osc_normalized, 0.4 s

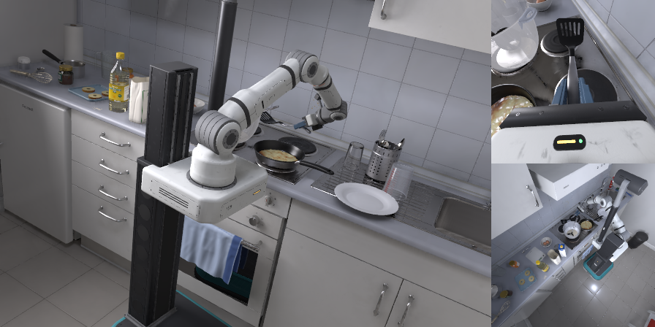R -2 685 112, -78 12 -62, 16 99 -1, 21. Base. Camera 824 -1054 771, -47 77 -42, 80 58 16

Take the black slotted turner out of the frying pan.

[-0.455, -0.018, -0.235, 0.001, 0.062, 0.168, 1.00, 0.000, 0.000, 0.000]
